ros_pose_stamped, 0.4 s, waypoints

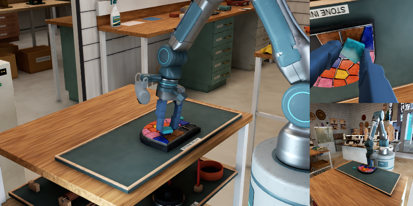R 496 -121 955, 12 11 -99, 71 69 17, 40. Base. Camera 134 1070 1516, 29 -89 -35, -95 -30 -1
pose: {position: {x: 0.4958, y: -0.1209, z: 0.9546}, orientation: {x: 0.389, y: 0.918, z: 0.076, w: 0.033}}
gripper: {position: 0.0397}
base: {forward: 0.0000, left: 0.0000, turn_left: 0.000}

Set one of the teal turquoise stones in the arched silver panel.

pose: {position: {x: 0.4580, y: -0.1921, z: 0.9512}, orientation: {x: 0.690, y: 0.719, z: 0.057, w: 0.061}}
gripper: {position: 0.0288}
